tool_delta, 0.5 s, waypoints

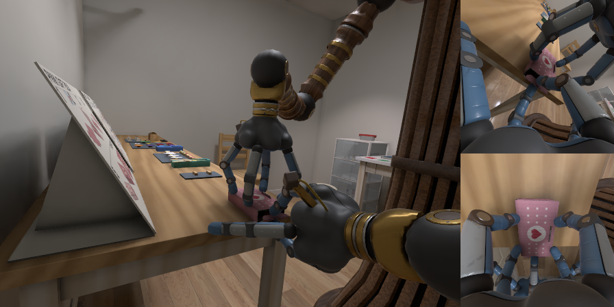R 78 168 515, 0 100 0, 95 0 -30, 95, tips 0 -60 178, 55 4 178, 2 54 178, -57 -10 178. L 110 194 436, -41 29 86, -12 -96 27, 6, tips 0 11 177, 143 0 160, 0 -14 179, -146 0 158. Camera 211, 1 15 99, 100 -7 0

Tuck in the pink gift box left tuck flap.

R499502505499500500486t500510498i477496494m498480494r522509494 L500520497486501500501t500502502i503500498m500502500r499500500
